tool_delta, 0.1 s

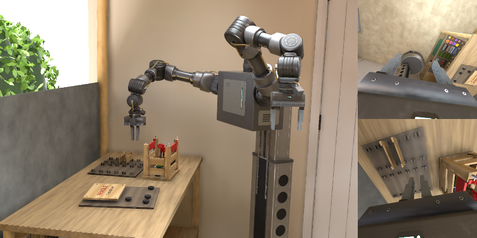R -232 448 2212, 1 100 0, 98 -1 -20, 16. L 380 236 1418, 1 100 0, -100 0 7, 80. Base. Camera 618, 0 15 99, 100 -2 0

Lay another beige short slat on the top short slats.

R536469531501500498500 L500500500500500500500 B500500500
